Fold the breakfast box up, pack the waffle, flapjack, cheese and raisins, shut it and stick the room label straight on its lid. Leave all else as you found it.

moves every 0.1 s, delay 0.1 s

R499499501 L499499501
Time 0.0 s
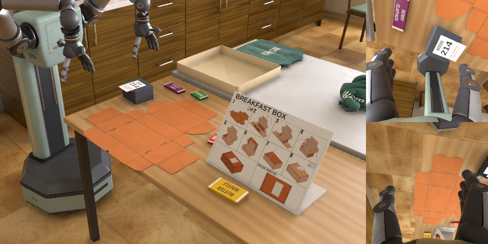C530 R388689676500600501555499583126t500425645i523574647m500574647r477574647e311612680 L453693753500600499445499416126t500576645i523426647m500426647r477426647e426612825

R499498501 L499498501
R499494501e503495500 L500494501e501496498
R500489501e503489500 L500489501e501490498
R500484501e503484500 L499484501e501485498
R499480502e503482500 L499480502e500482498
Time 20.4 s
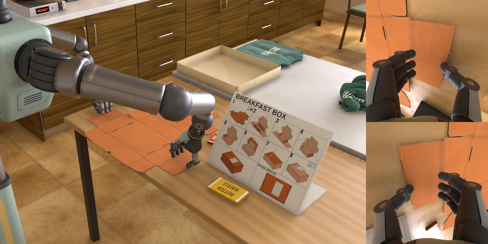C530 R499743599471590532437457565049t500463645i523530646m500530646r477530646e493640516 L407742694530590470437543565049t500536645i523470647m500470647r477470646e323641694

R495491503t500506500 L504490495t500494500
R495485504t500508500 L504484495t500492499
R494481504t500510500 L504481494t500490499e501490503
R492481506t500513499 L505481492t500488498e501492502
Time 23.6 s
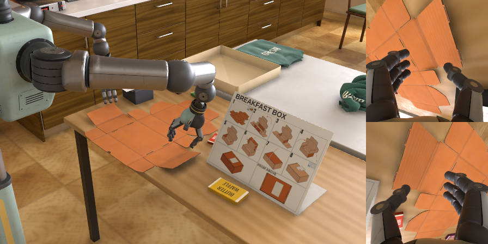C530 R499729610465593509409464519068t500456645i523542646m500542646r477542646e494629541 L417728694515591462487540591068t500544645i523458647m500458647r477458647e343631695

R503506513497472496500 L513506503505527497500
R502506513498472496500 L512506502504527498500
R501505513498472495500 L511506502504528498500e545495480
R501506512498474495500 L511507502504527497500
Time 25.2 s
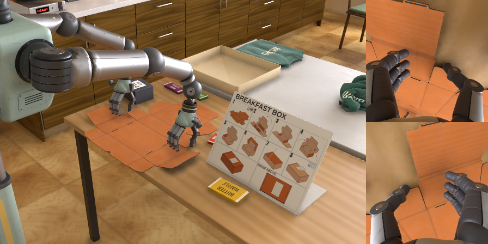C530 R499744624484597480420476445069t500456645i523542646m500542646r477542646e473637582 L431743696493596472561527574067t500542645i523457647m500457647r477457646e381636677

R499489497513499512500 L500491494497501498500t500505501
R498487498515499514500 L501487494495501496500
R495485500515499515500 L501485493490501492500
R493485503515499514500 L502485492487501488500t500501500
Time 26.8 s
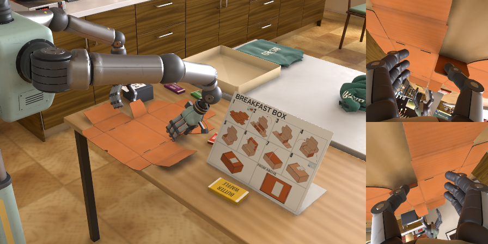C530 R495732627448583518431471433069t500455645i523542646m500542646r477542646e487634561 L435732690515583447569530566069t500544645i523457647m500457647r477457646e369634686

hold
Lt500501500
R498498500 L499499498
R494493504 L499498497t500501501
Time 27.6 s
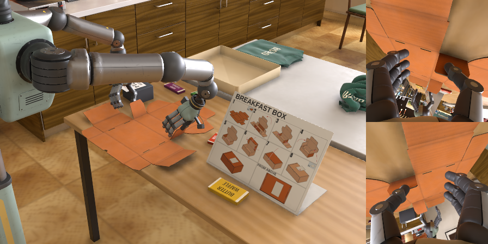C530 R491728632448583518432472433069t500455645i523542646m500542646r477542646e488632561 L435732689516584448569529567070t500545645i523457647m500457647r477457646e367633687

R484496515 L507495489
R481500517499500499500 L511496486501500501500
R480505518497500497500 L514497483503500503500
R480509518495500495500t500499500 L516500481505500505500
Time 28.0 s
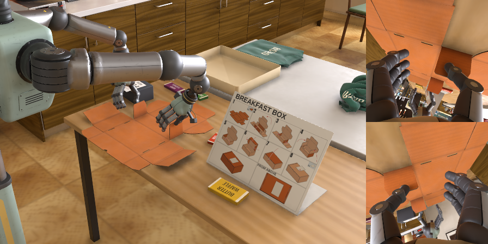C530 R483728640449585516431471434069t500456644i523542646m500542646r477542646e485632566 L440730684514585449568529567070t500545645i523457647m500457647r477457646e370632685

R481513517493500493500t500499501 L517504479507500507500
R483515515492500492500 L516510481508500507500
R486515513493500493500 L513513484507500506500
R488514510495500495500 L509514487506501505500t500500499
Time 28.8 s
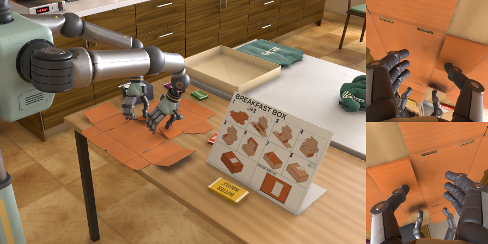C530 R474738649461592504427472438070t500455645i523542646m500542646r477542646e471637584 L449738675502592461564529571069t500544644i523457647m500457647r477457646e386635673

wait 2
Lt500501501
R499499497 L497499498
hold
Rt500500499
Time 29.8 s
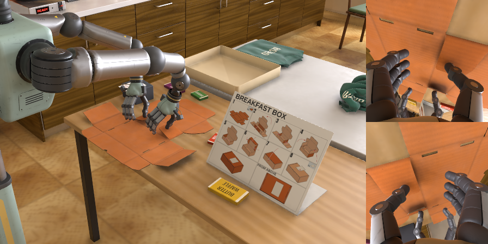C530 R474738649461592504427472438069t500455645i523542646m500542646r477542646e472637584 L449738675502592461564528571070t500545645i523457647m500457647r477457646e386635673

R495469497501499500500t500506500i500494500m500494500r500494500 L493469497500500499500t500494500i500506500m500506500r500506500
R494469500502499494500t500509500i500491500m500491500r500491500 L485468490503500498500t500491500i500509500m500509500r500509500
R492479503501498489500t500511500i500489500m500489500r500489500 L478477480506500497500t500489500i500511500m500511500r500511500
R492487507501498485500t500512500i500488500m500488500r500488500 L474482475509500496500t500488500i500511500m500511500r500511500
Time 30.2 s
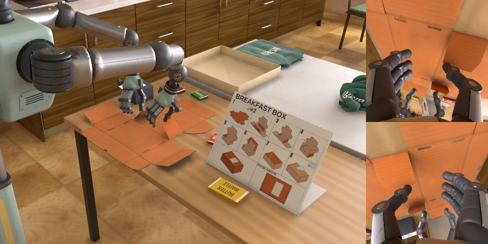C530 R472727650469595505426479436053t500463645i523534646m500534646r477534646e478629578 L444727671504594466565523572054t500538645i523466647m500466647r477466647e373627684

R491500511502497481500t500511500i500489500m500489500r500489500 L470490471512500495500t500488500i500511500m500511500r500511500
R491511512502497480500t500503500i500499500m500499500r500499500 L468496466514500495500t500494500i500506500m500506500r500505500
R492522510502497482500t500510498i500495499m500495499r500495499 L467498460515500494500t500494500i500505500m500505500r500505500
R493530507503497485500t500502500i500498500m500498500r500498500 L468499455516500494500t500496499r500502500
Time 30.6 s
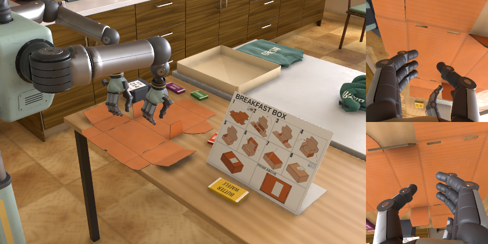C530 R469732655495600507426501433037t500472644i523526646m500526646r477526646e475628582 L431724657512598486566502575035t500528645i523475647m500475647r477475647e359625691

R494531504502497489500i500500501m500500501r500500501 L475503451515501496500t500491497i500505499m500505499r500505499
R496526503502498491500t500508498i500496499m500496499r500496499e486513513 L483506448514501497500t500497499i500501499m500501499r500501500
R498520501t500500501i500499500m500499500r500499500 L490509446514501497500t500500501
R499515499t500502500i500498500m500498500r500498500 L495510444513501497500t500502501i500498500m500498500e565504458
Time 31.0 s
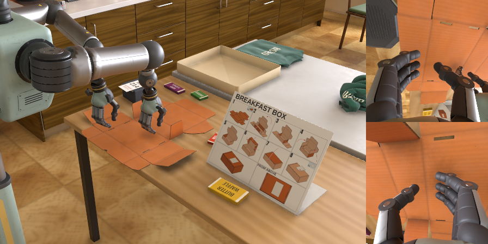C530 R467743657508599509429512431029t500477644i523523646m500523646r477523646e471632585 L423726639518598505566484574027t500523644i523478646m500478646r477478646e365627688

R500513498t500508498i500495499m500495499r500495499 L499514446512502497500e572493444
R500512498t500499500i500500501m500500501r500500501 L502518452511502497500e568489435
R500510499t500497501 L504521468508502497500e543503448
Ri500503502 L506521483504502498500e520512470
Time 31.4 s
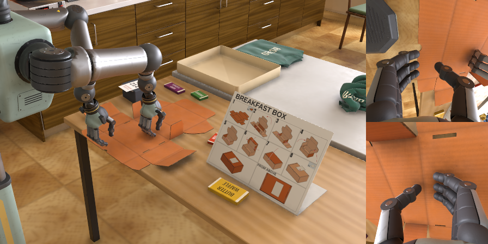C530 R467746656508599510429512431023t500479644i523520645m500520645r477520645e469635587 L424733617523595522567468567030t500524645i523477646m500477646r477478646e395626665

R501510500500500499500i500504502m500504502r500504502 L505514494501501499500
Ri500505502m500505502r500505502 L502505499500501499500
Rm500505502r500505502
Ri500505502m500505502r500505502
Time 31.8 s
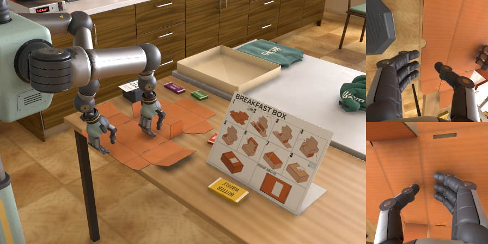C530 R467746657508599509429512431028t500476645i523521645m500521645r477521645e469635587 L425738615525594524567465565030t500524645i523477646m500477646r477478646e400629657

Rm500505502r500505502
Ri500505503m500505503r500506503
Ri500505503m500506503 L500499501
L501500502
L501500502
Ri500505502r500506502
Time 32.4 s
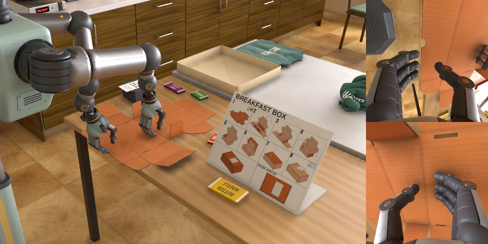C530 R467746657508599509429512431029t500475645i523522646m500522646r477522646e469635587 L425738615525594524567465565030t500524645i523477646m500477646r477478646e400629658

hold
Rm500506502
L500503500502500499500
Ri500506503r500506503 L499513500506499494500
Rm500506503r500506503 L498522499510499490500
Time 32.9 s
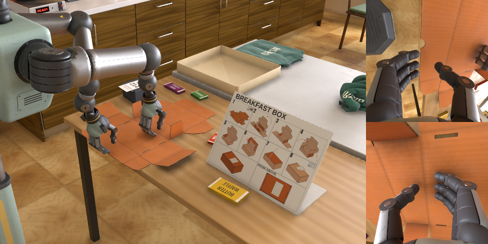C530 R467746657508599509429512431030t500475645i523523646m500523646r477523646e469635587 L426739615526593525567464565030t500524645i523477646m500477646r477478646e400630657

L498523498511500488500
L502518500509501490500
Rm500506502r500506502 L510509508505500494500
L514498515501500499500e495496514
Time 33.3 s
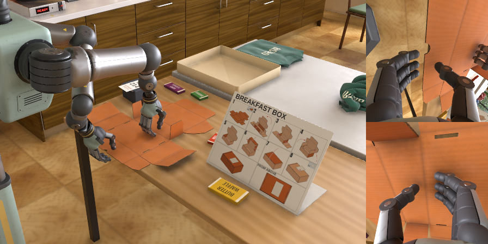C530 R467745657508599509429512431030t500475645i523523647m500523647r477523647e469635587 L426748615540583538560445558030t500524645i523477646m500477646r477477646e405641643

L511485513496500504500e491482529
Rr500507502 L507476509494500507500e490475531
Ri500506502 L508469508495500506500i500501500m500501500e492470526
L512468512i500502500e493471521
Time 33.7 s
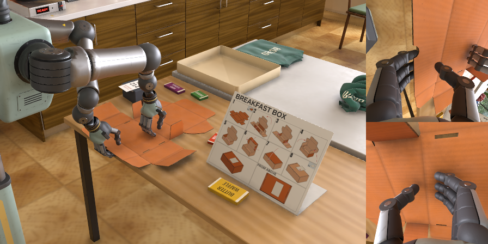C530 R467745657508599509429512431030t500475645i523523647m500523647r477523647e469635587 L430741620535587534563452561032t500524645i523475647m500475647r477475647e402632654

L516470520501500498500i500503500m500504500e493474517
Ri500506502r500507502 L518475528504500495500i500504500r500504499e494476513
Rm500507502 L518484534507500493500i500505499m500505499r500505499e495484509
Ri500506502 L517492538509500492500i500505499m500506499r500506499
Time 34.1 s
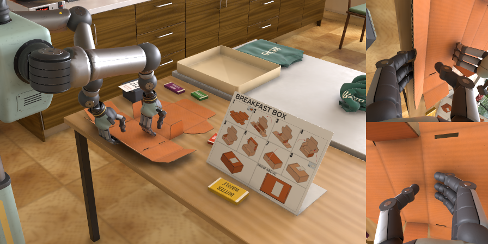C530 R467745657508599510428512431029t500475645i523522647m500522647r477522647e468635587 L437730629538585536561448560033t500524645i523474647m500474647r477474647e399623660

Rm500508502 L514502539509500492500i500505499m500506499r500506499e491506513
Rr500509502 L511510537507500492500i500505499m500506499r500506499e487512515
Ri500507502 L507516531506500494500i500502500m500505499r500505499e487518515
L506519525505500495500i500499500r500504499e484525516
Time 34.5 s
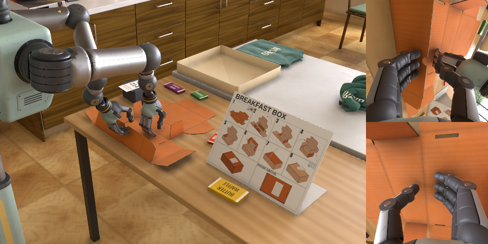C530 R467745657508599510428512431029t500475645i523523646m500522647r477522646e468635587 L442731642546577544555437554029t500524645i523479646m500478647r477477647e396625664

Rm500508502 L505521516502500498500i500498500e484524515
Rm500509502r500510502 L506520515i500496501m500499500e486519512
L505516514i500493503m500496502r500497502
Rm500510502 L501507510500499501500i500489504m500492504r500494504
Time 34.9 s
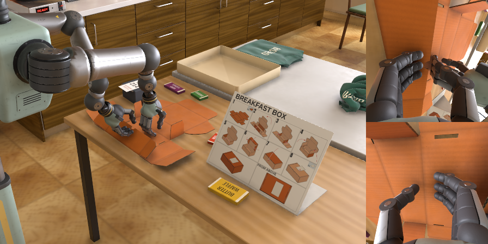C530 R467746657509599510428513431028t500475645i523521646m500521646r477521646e468636587 L444737648549575545553433552020t500524645i523486643m500486643r477485642e389633670

Ri500509502r500511502 L493492507499499503500i500487505m500489505r500492505
Rm500511503r500512503 L480480503496498505500i500486505m500488505r500490505
Ri500510503 L464474495490497507500i500489503m500489503r500491503
Rm500510503 L452475491485495509500i500499500m500496500r500493502
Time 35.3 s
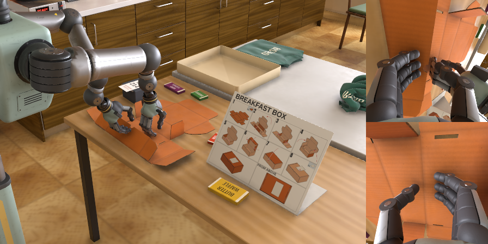C530 R468746658508599510428512431030t500475645i523523646m500523646r477523646e468635587 L440732649545578543555438555029t500524645i523475647m500478647r477479647e386630673

L447480492480493511500i500504499m500501499
L447486495477491511500i500505499m500503499r500501500e444483536
L449493497475490511500i500504499m500503499r500503498
Rr500510503 L450502500473489511500r500504498
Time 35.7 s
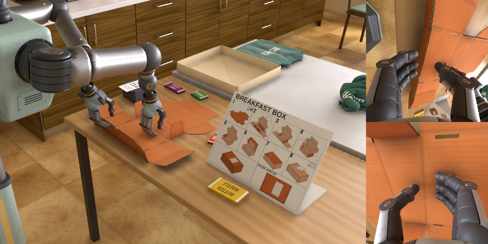C530 R468746658508599510428513431030t500475645i523523646m500523646r477523646e469635587 L419724645530593523556463574032t500524645i523475647m500475647r477473648e369622687

Ri500508503 L454518505473490510500
L459531510474492508500
Rm500509503 L467538518475495507500
L481535524480502505500
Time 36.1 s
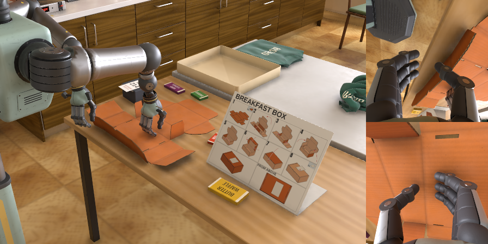C530 R468745658508599510428513431030t500475645i523523646m500523646r477523646e469635587 L398731647516598489546503589030t500524645i523477647m500477646r477477647e336627697

L506523531491514501500e506505499
L530510532500522498500e533495499
Rr500511504 L544503526504523497500e547495496
Rm500510503 L547501513504519497500e549498492
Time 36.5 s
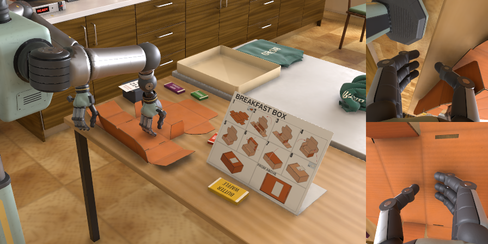C530 R468745658508599510428513431030t500475645i523523646m500523646r477523646e469635587 L399742659509595471560518578030t500524645i523477647m500477646r477477646e334630696

L544499489503510498500e545501490
R497512495 L535498470501503499500
Rr500510503 L519496462
L503497467t500501501
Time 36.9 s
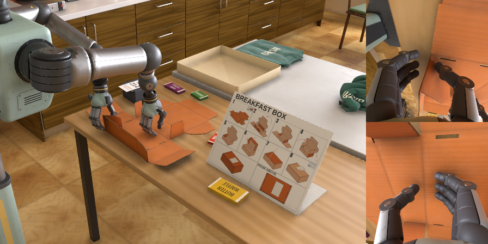C530 R468745658508599510429513431030t500475645i523523647m500523647r477523647e469635587 L417742658507596473573514567030t500524645i523477647m500477646r477477646e353630693

L497499483
L498499500
L498497521t500499500
L495494536
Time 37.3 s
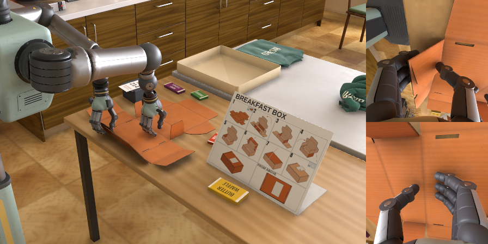C530 R468745658508599510429513431030t500475645i523523647m500523647r477523647e469635587 L417740651507596473573513567032t500526646i523477647m500477646r477477646e353630693

L486493533t500499499
L481493523
Rm500509502r500510502 L488496511
Ri500508502
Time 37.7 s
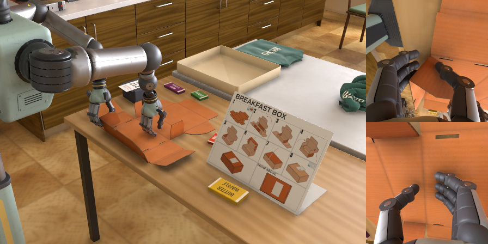C530 R468745658508599510429513431030t500475645i523523647m500523647r477523647e469635587 L412738664507596473573513567030t500525645i523477647m500477646r477476647e345627695

hold
hold
hold
hold
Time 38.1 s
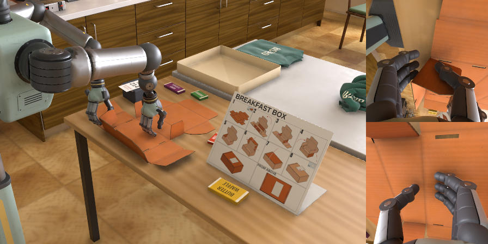C530 R468745658508599510428513431030t500475645i523523647m500523647r477523647e469635587 L411738664507596473573513567030t500525645i523477647m500477646r477476647e345627695

hold
hold
L493494513501494502500t500503500i500497500m500497500r500498500
L486490527502486504500t500506500i500494500m500494500r500494500e484491504
L487489533501479505500t500506500i500494500m500494500r500494500e483492504
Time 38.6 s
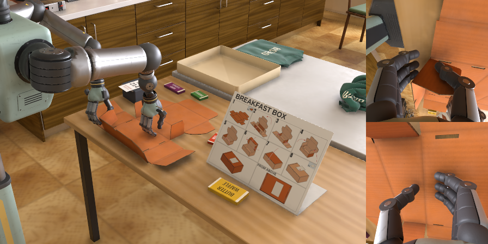C530 R468745658508599510428513431030t500475645i523523647m500523647r477523647e469635587 L410737665507596473571514569031t500525645i523476647m500476646r477476647e344627695

L491491531499476506500e487494502
L495493528498474508500i500498500r500498500e493497500
L498494525498473508500
L499494524498473508500t500501500
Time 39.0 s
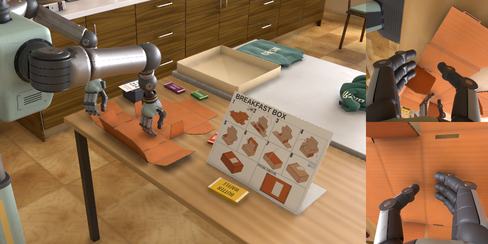C530 R468745658508599510429513431030t500475645i523523647m500523647r477523646e469635587 L405733681507597475537521591043t500531645i523471647m500471647r477470647e337624697

L498495524497474507500
L498496524496473507500
L498497523496473506500
L499498522495473504500
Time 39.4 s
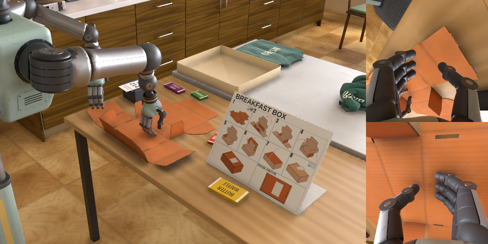C530 R468745658508599510428513431030t500475645i523523647m500523647r477523646e469635587 L404731691508596472495528596043t500531645i523470647m500470647r477470647e335625697

L498499520494473502500
L497500520493473500500
L496502518493474498500
L496509516493476497500
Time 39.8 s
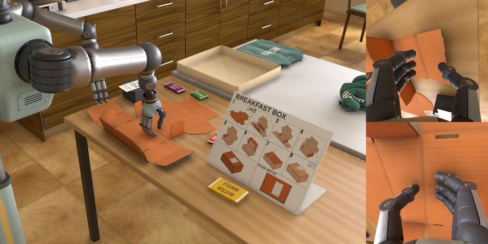C530 R468745658508599510428513431030t500475645i523523647m500523647r477523646e469635587 L403730700518593468458536583043t500531645i523470647m500470647r477470647e328629697

L497517514493479497500
Ri500509502 L499524507496487498500
L502526500e506513497
L510517489e510508498
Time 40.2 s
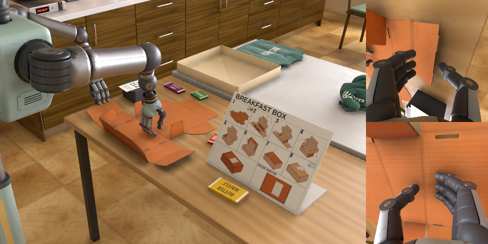C530 R468745658508599510429513431030t500475645i523523647m500523647r477523646e469635587 L402739705529590467440544567043t500531645i523470647m500470647r477470647e326636696

L517506480e510505499
L520501476e511504499
L520499476
L518497478
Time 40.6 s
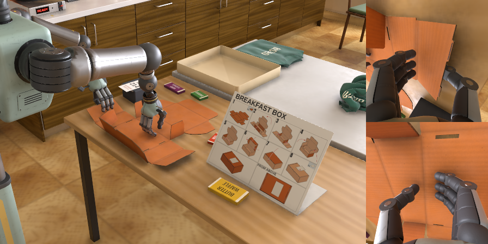C530 R468745658508599510428513431030t500475645i523523647m500523646r477523646e469635587 L409742697529590467440544567044t500532645i523470647m500470647r477470647e330637695

Rr500510503 L517494481
L514484485
Ri500508502 L511475488
L511470487
